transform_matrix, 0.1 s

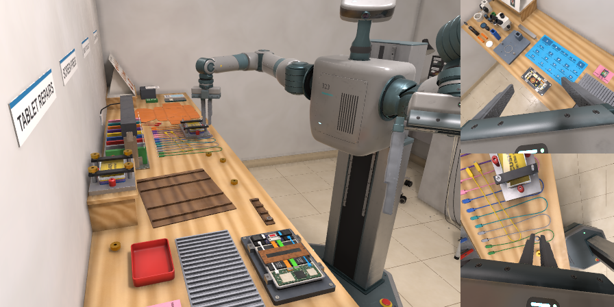R 257 -631 877, 0 1 -100, -76 65 0, 14. L 576 539 1104, 41 25 -88, 52 -85 0, 128. Base. Camera 1042 697 1361, -53 -76 -39, -82 57 1
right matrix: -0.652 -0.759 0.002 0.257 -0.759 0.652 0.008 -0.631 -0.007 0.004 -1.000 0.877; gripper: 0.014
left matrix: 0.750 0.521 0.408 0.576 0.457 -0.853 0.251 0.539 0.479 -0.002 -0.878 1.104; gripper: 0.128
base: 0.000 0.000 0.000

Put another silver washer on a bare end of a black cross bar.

right matrix: -0.652 -0.758 -0.001 0.220 -0.758 0.652 -0.001 -0.699 0.001 0.000 -1.000 0.876; gripper: 0.008
left matrix: 0.750 0.521 0.407 0.576 0.457 -0.853 0.252 0.539 0.479 -0.003 -0.878 1.104
